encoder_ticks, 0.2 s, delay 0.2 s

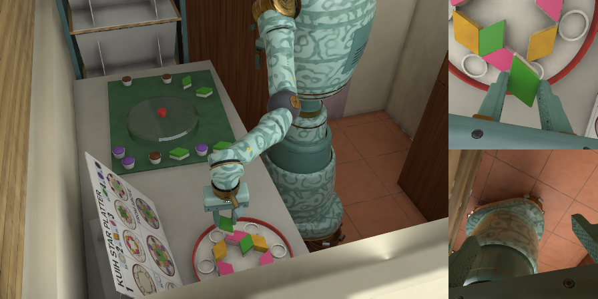R joints 32 44 -70 119 71 -103 101, 293 -175 -7, 0 1 -100, 0 -100 -1, 110. L joints -41 38 93 60 86 -120 87, -114 742 103, 1 -1 -100, 74 68 0, 35. Torso joints 377. Base. Camera -528 1359 1034, 41 -61 -67, -83 -56 0
2411,2544,1247,3398,2860,876,3196,110,1585,2476,3103,2726,3029,681,3041,35,377,0,0,2048

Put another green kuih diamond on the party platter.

2411,2544,1247,3398,2860,875,3196,110,1587,2513,3104,2559,2933,830,2928,32,377,0,0,2048
